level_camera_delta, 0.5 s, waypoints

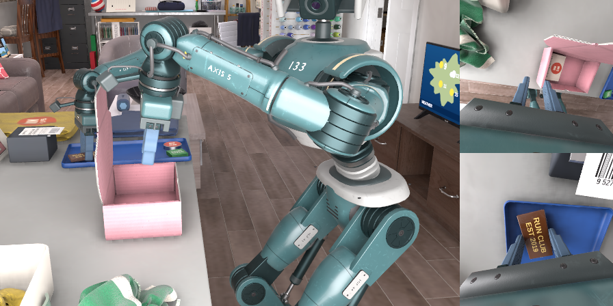R -410 461 1388, -9 100 -4, -46 0 89, 49. L -144 283 856, -20 96 18, -14 -21 97, 28. Base. Camera 485, 0 32 95, 100 0 0

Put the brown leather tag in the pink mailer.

R575439460500513500497 L500500500 B500500500
